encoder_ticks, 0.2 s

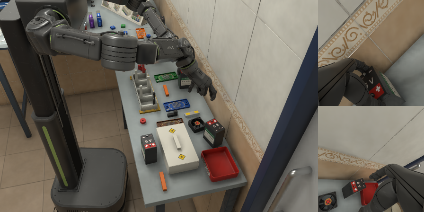R joints 104 36 -123 97 58 -64 98, 599 -198 1135, -1 1 -100, 91 -41 -1, 77, tips 13 -6 104, 19 82 107, 5 86 105, -9 34 55, -18 33 50. L joints 61 33 -90 90 27 -66 84, 568 125 988, -1 0 -100, -98 -17 1, 65, tips 13 -1 105, 20 -79 106, 5 -79 105, -8 -34 54, -18 -33 49. Torso joints 928. Base. Camera 452 -1049 1886, -1 72 -69, 100 2 1
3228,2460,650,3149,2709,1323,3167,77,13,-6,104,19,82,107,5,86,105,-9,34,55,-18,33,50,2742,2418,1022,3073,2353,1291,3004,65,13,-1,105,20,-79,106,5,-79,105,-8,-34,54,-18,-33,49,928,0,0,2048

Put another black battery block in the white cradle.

3132,2367,655,2945,2739,1276,3278,78,13,-7,104,20,86,105,5,86,105,-9,34,55,-18,33,49,2746,2421,1024,3079,2357,1287,3002,49,17,-50,92,18,-52,103,4,-54,101,-8,-34,53,-17,-33,48,926,0,0,2048
